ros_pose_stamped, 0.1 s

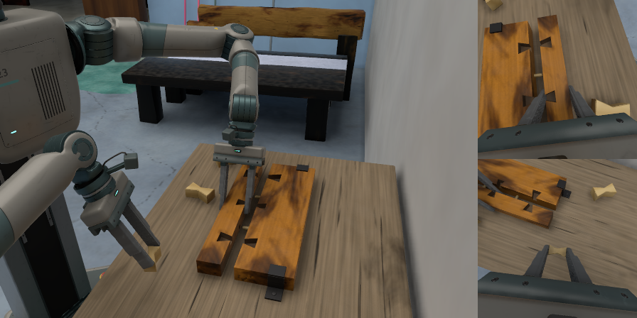R 502 -64 100, 37 20 -91, 48 -88 0, 45. L 522 230 27, 12 -40 -91, -96 -29 0, 56. Base. Camera 986 -483 684, -46 73 -51, 85 52 -2
right_pose: {position: {x: 0.5017, y: -0.0640, z: 0.0995}, orientation: {x: -0.946, y: -0.239, z: -0.211, w: 0.054}}
right_gripper: {position: 0.0448}
left_pose: {position: {x: 0.5217, y: 0.2301, z: 0.0269}, orientation: {x: 0.784, y: -0.582, z: 0.173, w: 0.127}}
left_gripper: {position: 0.0559}
base: {forward: 0.0000, left: 0.0000, turn_left: 0.000}

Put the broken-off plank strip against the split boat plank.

right_pose: {position: {x: 0.5013, y: -0.0644, z: 0.0998}, orientation: {x: -0.946, y: -0.239, z: -0.211, w: 0.054}}
right_gripper: {position: 0.0308}
left_pose: {position: {x: 0.5218, y: 0.2300, z: 0.0289}, orientation: {x: 0.782, y: -0.585, z: 0.173, w: 0.128}}
left_gripper: {position: 0.0407}
base: {forward: -0.0001, left: 0.0000, turn_left: 0.000}
